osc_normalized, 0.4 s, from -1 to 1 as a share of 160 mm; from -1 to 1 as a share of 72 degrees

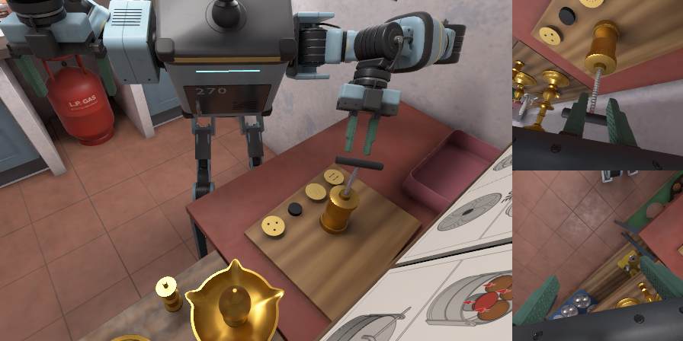R 410 -283 323, 0 0 -100, 0 100 0, 110. L 495 253 224, 62 -18 -76, 28 96 0, 26. Base. Camera 911 -22 628, -67 11 -74, 11 99 5

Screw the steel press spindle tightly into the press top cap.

[0.000, 0.000, 0.000, 0.000, 0.000, 0.000, -1.00, 0.106, -0.030, 0.142, 0.086, 0.317, -0.007, 0.53, 0.000, 0.000, 0.000]
